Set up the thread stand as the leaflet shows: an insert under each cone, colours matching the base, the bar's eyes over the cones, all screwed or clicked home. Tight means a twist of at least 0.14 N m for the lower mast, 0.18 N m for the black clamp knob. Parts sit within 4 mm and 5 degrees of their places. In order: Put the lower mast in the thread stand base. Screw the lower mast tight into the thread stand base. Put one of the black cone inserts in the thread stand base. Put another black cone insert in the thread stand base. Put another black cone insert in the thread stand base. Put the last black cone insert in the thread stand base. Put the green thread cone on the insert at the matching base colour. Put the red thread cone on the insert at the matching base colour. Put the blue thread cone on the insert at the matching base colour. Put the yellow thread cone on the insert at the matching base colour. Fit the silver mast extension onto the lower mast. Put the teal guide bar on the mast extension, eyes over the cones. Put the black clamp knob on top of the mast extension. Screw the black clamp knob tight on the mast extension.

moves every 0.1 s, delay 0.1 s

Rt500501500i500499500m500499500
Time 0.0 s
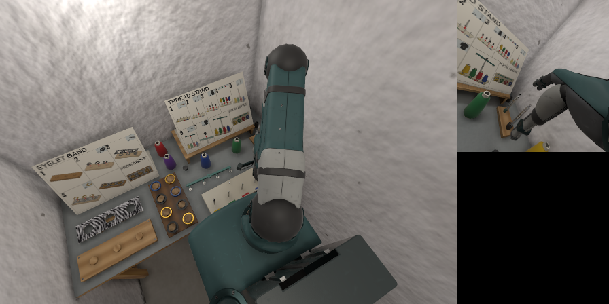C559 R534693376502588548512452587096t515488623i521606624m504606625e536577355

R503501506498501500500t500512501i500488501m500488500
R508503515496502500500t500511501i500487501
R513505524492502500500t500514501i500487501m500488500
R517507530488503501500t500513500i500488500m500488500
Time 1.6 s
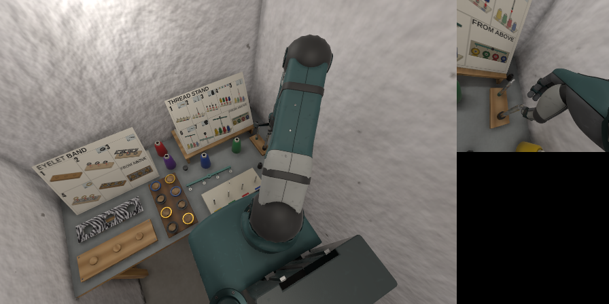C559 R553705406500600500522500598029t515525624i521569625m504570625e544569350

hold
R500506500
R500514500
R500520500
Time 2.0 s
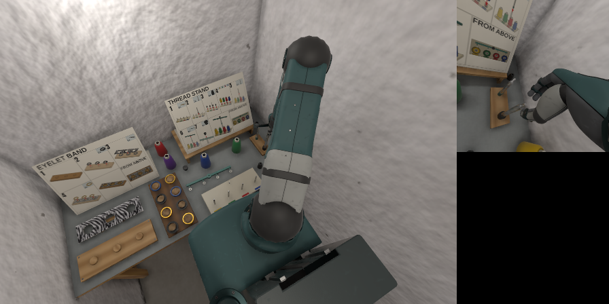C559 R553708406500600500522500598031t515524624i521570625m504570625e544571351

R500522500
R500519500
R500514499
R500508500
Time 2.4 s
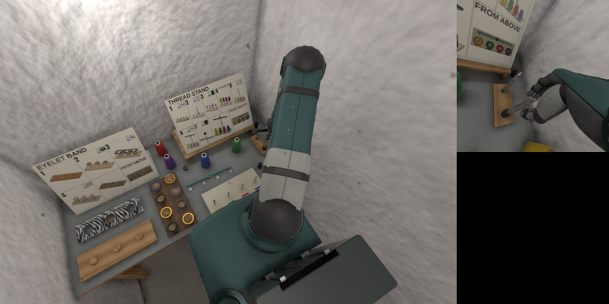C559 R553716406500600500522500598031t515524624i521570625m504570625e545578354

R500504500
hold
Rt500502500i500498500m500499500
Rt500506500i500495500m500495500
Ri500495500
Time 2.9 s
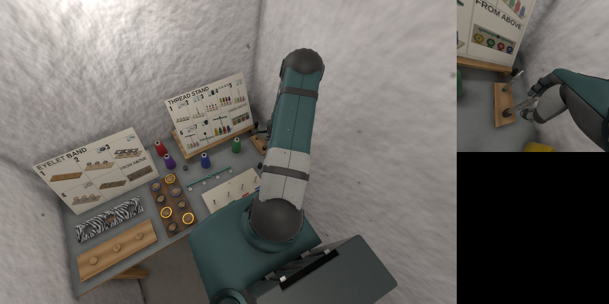C559 R553717406500600500522500598031t515524624i521570625m504570625e545579355

Rt500505500i500494500m500495500
Rt500504500i500494500m500495500
Rt500504500i500494500m500495500
Rt500504500i500494500m500495500
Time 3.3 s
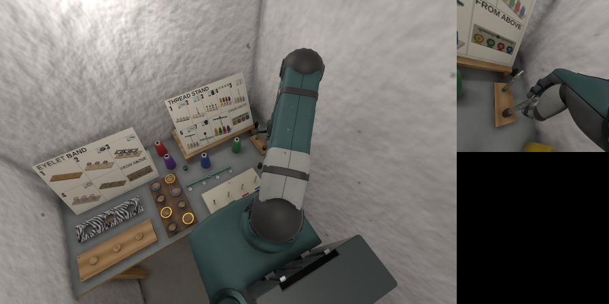C559 R553717406500600500522500598017t515531624i521562626m504563625e545579355

Rt500504500i500494500m500495500
Rt500504500i500494500m500495500
Rt500499500i500499500m500495500
Ri500500499m500494500
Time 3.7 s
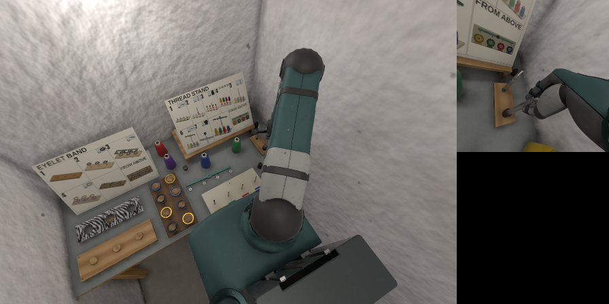C559 R553717406500600500522500598009t515533625i521557627m504557626e545579355

Rm500494500
Rt500507498i500494498m500500499
Rt501511497i499491498m500500498
hold
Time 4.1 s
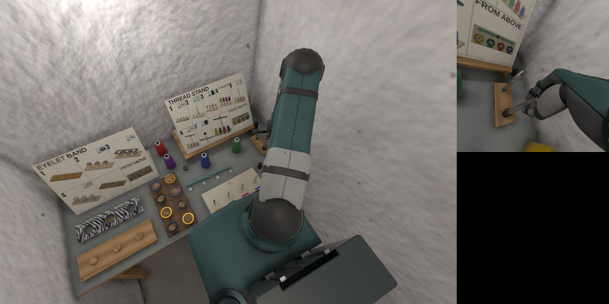C559 R553717406500600500522500598007t515533624i521557625m504553625e545579355

Rt501510498i499492498m500499499
hold
hold
hold
R500498499
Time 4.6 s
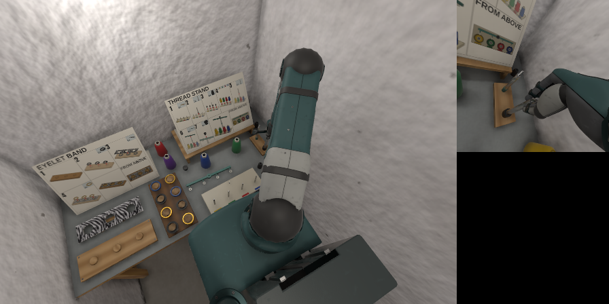C559 R553717406500600500522500598006t515534625i521556626m504554624e545579355

R500490500
R499479499
R491470496500498500500
R481465492500496500500t502510497i499491497
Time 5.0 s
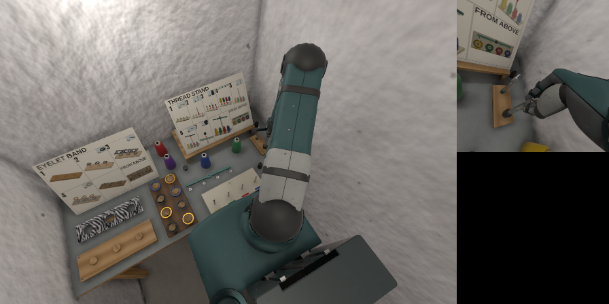C559 R551709405500600500521500598006t514534625i521556626m504554625e544572351

R470468486500494500500t502511497i499490497
R462473482499492500500t502512496i499489496
R458476479499491500500t502513496
R457477478500491500500
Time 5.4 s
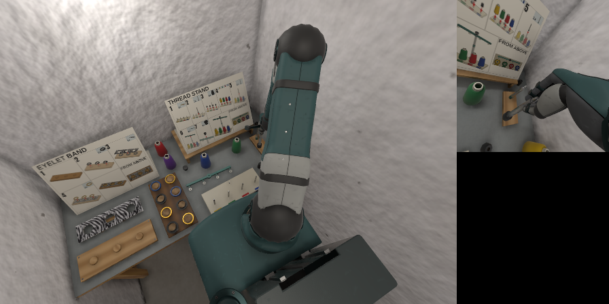C559 R537696398501600500510500599005t514534625i521556626m504554625e535559344

R458477477500491501500
R458478476499491501500t503512496
R460479475499490500500
R462480476500490500500
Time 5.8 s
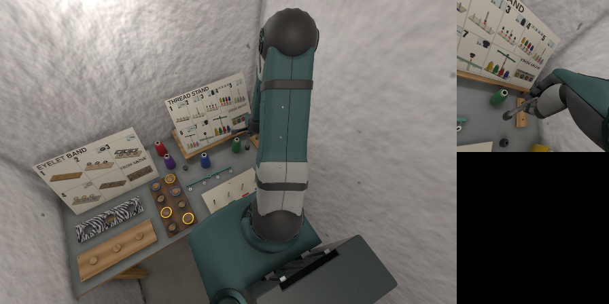C559 R520687387500600500496500600005t514534624i521556626m504554625e526549335

R467482479500492501500
R473484483499493501500
R479488487499494500500
R485491491500496500500
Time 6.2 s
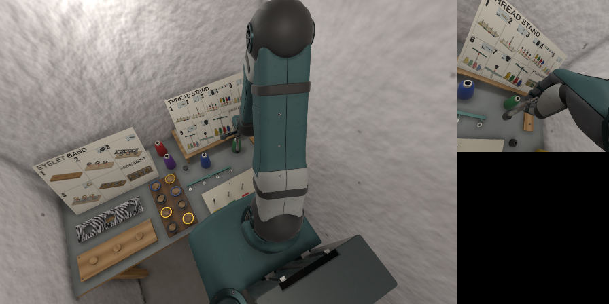C559 R509680379500600500485500599005t514534624i521556626m504554625e521543327

R491495495
Ri499488495m500499500
hold
R500500501500500500500
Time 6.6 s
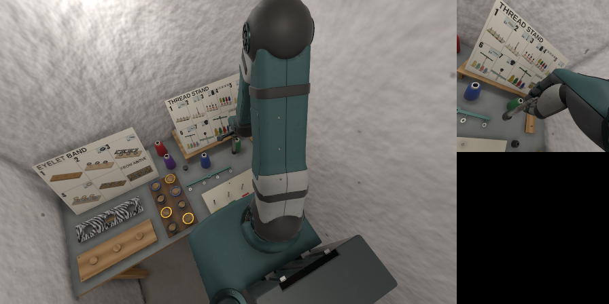C559 R507679378500600500483500599005t514534624i521556626m504554625e520542325

B500500501
B502500507
B505500519
R499500500 B509500533
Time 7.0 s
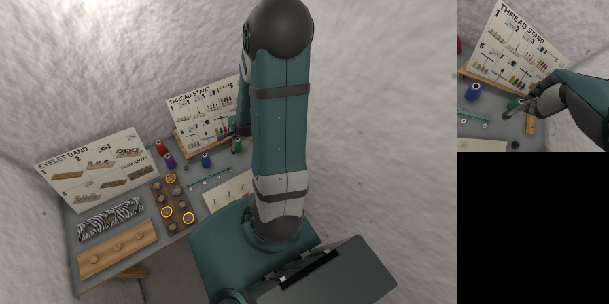C559 R507679378500600500483500599005t514534624i521556626m504554625e520542326

R498500500 B513501545
B516501555
B518501563
B520501570
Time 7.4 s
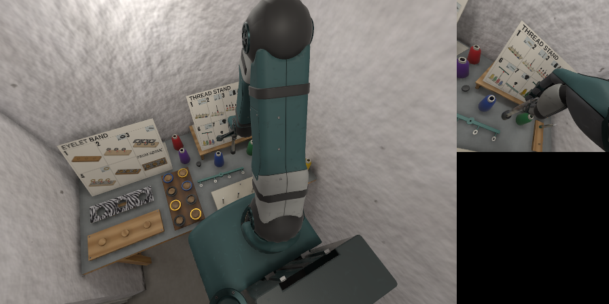C559 R507679378500600500483500599005t514534624i521556626m504554625e522542325

R499500500 B522501574
B522501575
B521501574
Rt504513496 B519501570
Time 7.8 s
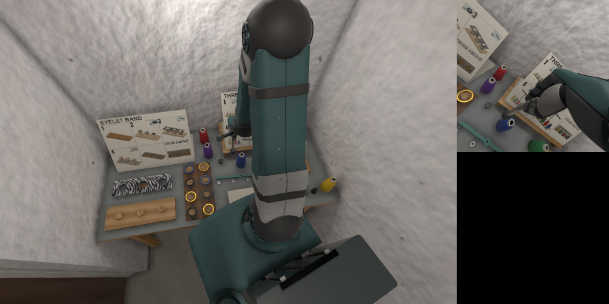C559 R507679378500600500483500599005t514534624i521556626m504554625e520542325

B518501563
B516501554
B512501543
R501499500 B508501530
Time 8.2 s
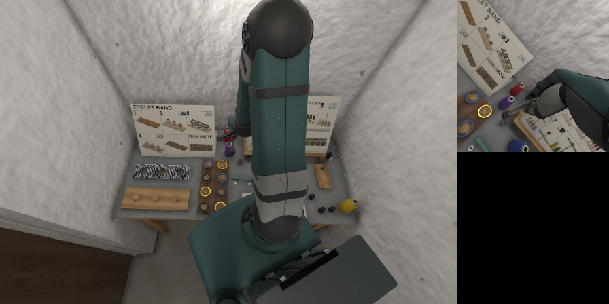C559 R507679378500600500483500599005t515534624i521556626m504554625e521542325

R502499499500500500500 B505500516
B499500505
B488500503
B474500507
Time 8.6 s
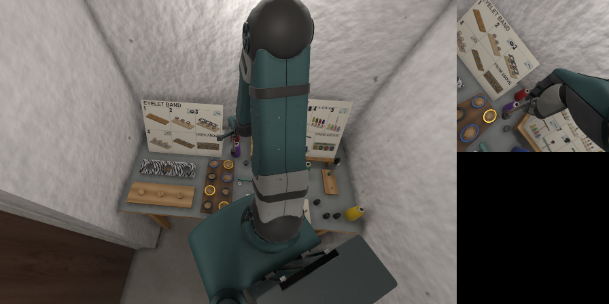C559 R507679378500600500483500599005t515534624i521556626m504554625e520542324

B460500513
Rt504512496m500500501 B449500516
B443499519
B440499520
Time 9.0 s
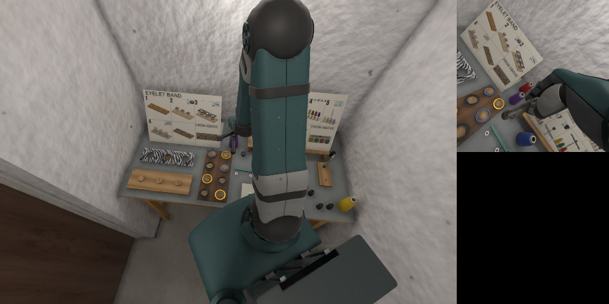C559 R507679378500600500483500599005t515534624i521556626m504554626e520542325

B442499518
B447499516
B457499514
B468500510
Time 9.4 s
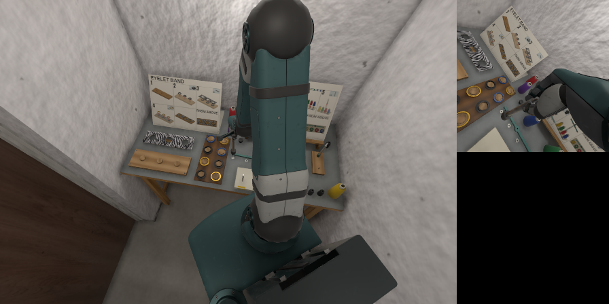C559 R507679379500600500483500599005t515534624i521556626m504554626e519542328

B483500504
B495500498
B500500487
B501500472
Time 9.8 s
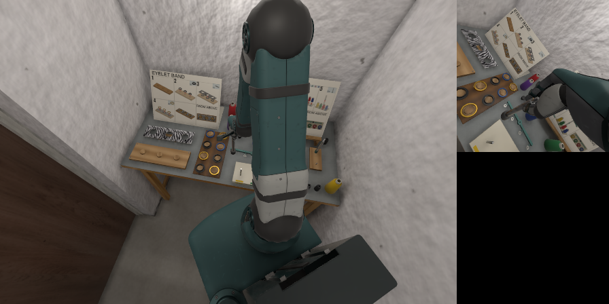C559 R507679378500600500483500599006t515534624i521556626m504554626e520542325

R502499499 B500500458
B500500446
B500500436
R500500501 B500500430
